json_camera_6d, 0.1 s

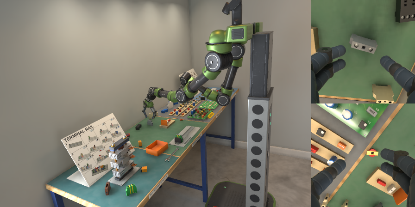R 256 -18 1998, 10 95 30, 15 28 -95, 52, tips 0 -35 146, 12 34 147, -12 34 147. L -49 111 1955, 10 95 30, -87 -6 48, 51, tips 0 35 145, 12 -34 146, -12 -34 146. Base. Camera 779, -10 -95 -31
{"right": {"position": [0.256, -0.018, 1.998], "rotation": [0.983, -0.144, 0.116, 0.153, 0.283, -0.947], "gripper": 0.052, "thumb": [0.000, -0.035, 0.146], "index": [0.012, 0.034, 0.147], "middle": [-0.012, 0.034, 0.147]}, "left": {"position": [-0.049, 0.111, 1.955], "rotation": [-0.476, 0.315, -0.822, -0.874, -0.063, 0.482], "gripper": 0.051, "thumb": [0.000, 0.035, 0.145], "index": [0.012, -0.034, 0.146], "middle": [-0.012, -0.034, 0.146]}, "base": [0.000, 0.000, 0.000]}

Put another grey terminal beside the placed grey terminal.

{"right": {"position": [0.256, -0.018, 1.998], "rotation": [0.983, -0.143, 0.116, 0.153, 0.284, -0.946], "gripper": 0.052, "thumb": [0.000, -0.035, 0.146], "index": [0.012, 0.034, 0.147], "middle": [-0.012, 0.034, 0.147]}, "left": {"position": [-0.048, 0.119, 1.956], "rotation": [-0.476, 0.314, -0.822, -0.874, -0.063, 0.482], "gripper": 0.051, "thumb": [0.000, 0.035, 0.145], "index": [0.012, -0.033, 0.146], "middle": [-0.012, -0.034, 0.147]}, "base": [0.000, 0.000, 0.000]}
